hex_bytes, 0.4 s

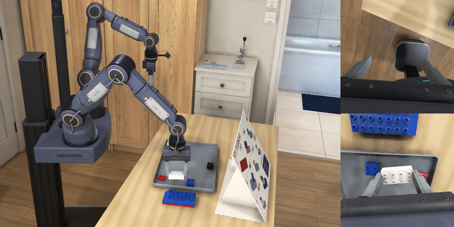R 48 920 1404, 0 100 0, -100 0 1, 62. L -84 729 1985, 0 100 0, 2 0 -100, 110. Camera 1798, 1 42 91, 100 -2 0

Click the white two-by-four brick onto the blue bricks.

B8471B7748017FD90D84C800801800800800800000
